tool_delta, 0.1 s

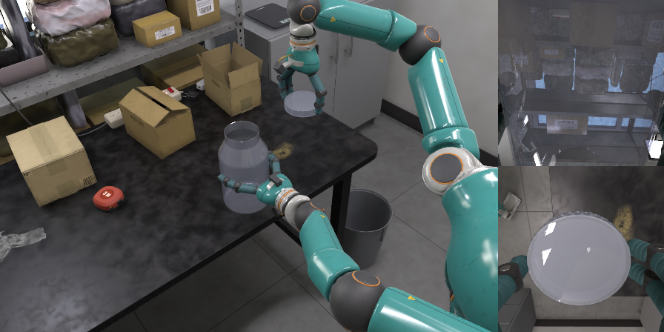R 98 622 957, 1 100 0, -65 0 76, 87, tips 0 -56 146, 12 48 147, -12 49 147. L -48 755 867, -61 1 79, -79 0 -61, 118, tips 0 70 146, 12 -65 147, -12 -66 147. Camera 872, -3 65 75, 100 5 0

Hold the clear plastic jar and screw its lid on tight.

R514503490500500497498t500502500i500499500m500498500 L501500500500500500485t500485504i500515503m500515503
